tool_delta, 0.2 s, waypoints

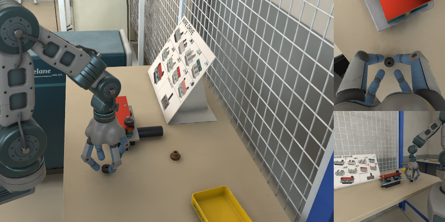R -138 733 836, 0 100 0, 58 0 -82, 44, tips 0 -32 157, 31 0 157, 0 32 157, -32 0 157. Base. Camera 773, 3 54 84, 100 -6 0

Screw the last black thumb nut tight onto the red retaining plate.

R500500514500500500501t500500500i500500500m500501500r500500500 B500500500
